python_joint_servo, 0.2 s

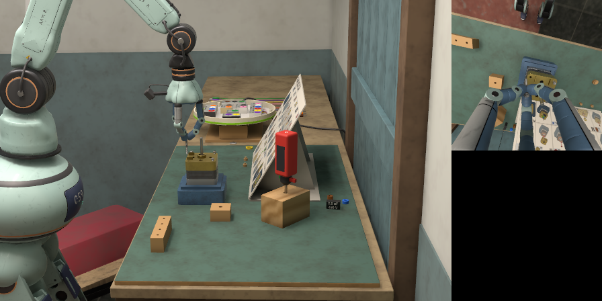R joints -3 11 122 -1 42 -68, 387 18 200, 0 -1 -100, 31 95 -1, 0, tips 0 -8 146, 7 4 145, -7 4 145. Torso joints 306. Base. Camera 614 -1718 693, -7 95 -29, 100 6 -2
arm.servo_j([-0.051, 0.190, 2.124, -0.019, 0.732, -1.193])
arm.gripper.move(0.000)
arm.move_thumb(0.000, -0.008, 0.146)
arm.move_index(0.007, 0.004, 0.145)
arm.move_middle(-0.007, 0.004, 0.145)
torso.move(0.306)
base.move(0.000, 0.000, 0.000)

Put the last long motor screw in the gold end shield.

arm.servo_j([-0.070, 0.208, 2.124, -0.010, 0.714, -1.193])
arm.move_thumb(0.000, -0.005, 0.144)
arm.move_index(0.002, 0.001, 0.143)
arm.move_middle(-0.003, 0.002, 0.143)
